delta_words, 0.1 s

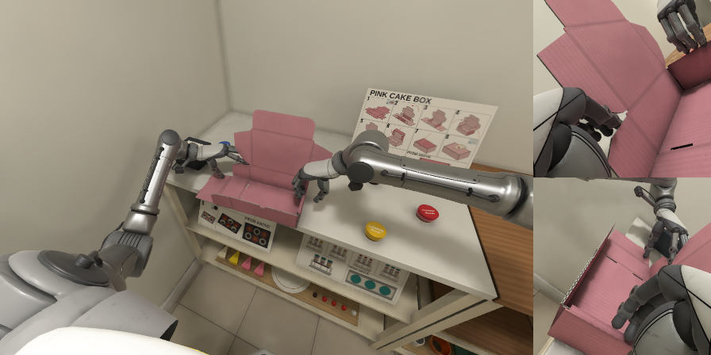R 131 486 432, -1 100 2, -91 -2 42, 31, tips 14 26 134, 25 76 135, 6 70 131, -11 76 131. L -127 527 607, 52 85 9, -83 52 -20, 101, tips 10 5 134, 25 -112 135, 6 -113 135, -11 -113 131. Base. Head 25 43. Camera 1434, 0 68 73, 100 0 0

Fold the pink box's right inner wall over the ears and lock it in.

R right 1 up 7 tipnear 1 tipright 1 open 12t500497500i500502500m500515507r500504500 L right 4 down 8 away 3 tipnear 1 ccw 1 tipright 1 open 1t500502500i501498499m501500500 B500500500 E499500
